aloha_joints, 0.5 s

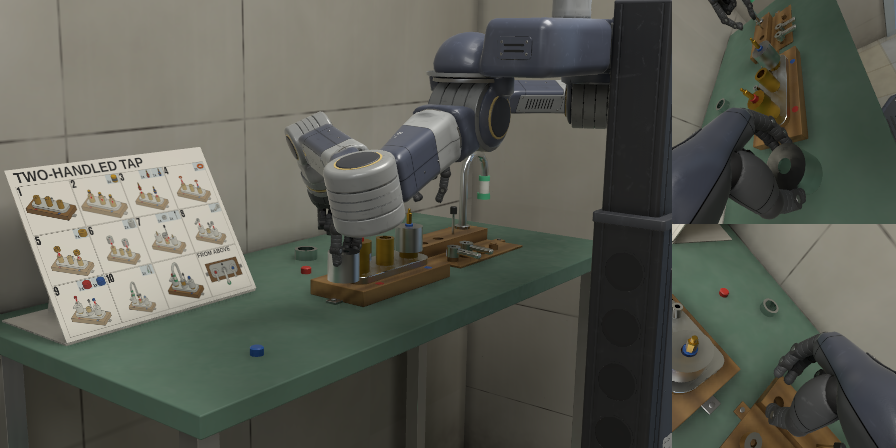R joints 66 88 -90 124 61 -65 47, 431 -182 152, 0 -1 -100, 96 29 0, 30, tips 15 23 125, 24 69 126, 6 69 126, -10 41 66, -21 39 59. L joints 94 75 -93 125 99 -67 -41, 317 220 117, 0 1 -100, -37 93 1, 48, tips 15 -14 124, 24 -77 125, 7 -77 125, -10 -42 56, -22 -41 51. Torso joints 566. Base. Camera -678 1372 487, 65 -74 -20, -75 -66 0
[1.634, 1.311, -1.626, 2.176, 1.730, -1.174, -0.722, 0.50, 0.015, -0.014, 0.124, 0.024, -0.077, 0.125, 0.007, -0.077, 0.125, -0.010, -0.042, 0.056, -0.022, -0.041, 0.051, 1.149, 1.530, -1.578, 2.165, 1.069, -1.126, 0.817, 0.32, 0.015, 0.023, 0.125, 0.024, 0.069, 0.126, 0.006, 0.069, 0.126, -0.010, 0.041, 0.066, -0.021, 0.039, 0.059, 0.566, 0.000, 0.000, 0.000]

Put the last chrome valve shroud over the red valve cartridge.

[1.223, 1.536, -1.418, 2.290, 1.432, -1.101, 0.359, 0.34, 0.017, -0.037, 0.120, 0.023, -0.066, 0.124, 0.006, -0.066, 0.122, -0.010, -0.042, 0.056, -0.022, -0.042, 0.051, 1.411, 1.491, -1.630, 1.933, 1.246, -0.934, 0.379, 0.30, 0.015, 0.025, 0.124, 0.024, 0.068, 0.125, 0.006, 0.068, 0.125, -0.010, 0.040, 0.066, -0.021, 0.039, 0.059, 0.567, 0.000, 0.000, 0.000]
